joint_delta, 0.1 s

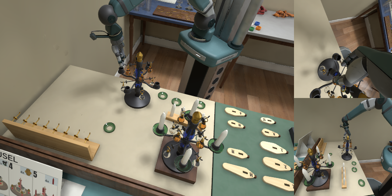R joints 3 37 82 78 115, 580 -1 228, 3 54 -84, -53 -70 -48, 23, tips 15 20 124, 15 73 125, 7 43 74. Torso joints 651. Base. Camera 916 653 785, -42 -53 -73, -83 55 8

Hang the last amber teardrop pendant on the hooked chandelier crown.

R509448573412548501t500500500m500500500 B500500500
